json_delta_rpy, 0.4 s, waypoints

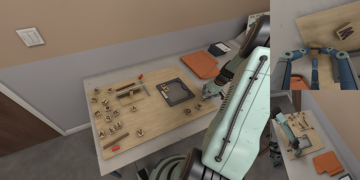R 286 -441 45, 8 -2 -100, 69 72 4, 34, tips 0 -26 146, 23 15 146, -18 10 144. Base. Camera 41 180 711, 56 -25 -79, -40 -92 0

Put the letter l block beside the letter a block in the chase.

{"arm": {"position": {"x": 12.4, "y": 24.6, "z": 37.3}, "rotation": {"roll": 1.1, "pitch": 1.0, "yaw": -19.2}, "grip": 0.13, "thumb": {"thumb_x": 0.0, "thumb_y": 5.4, "thumb_z": -1.8}, "index": {"index_x": -5.3, "index_y": -6.1, "index_z": -2.1}, "middle": {"middle_x": 0.6, "middle_y": -0.2, "middle_z": -0.2}}, "base": {"forward": -0.1, "left": 0.0, "turn_left": 0.0}}
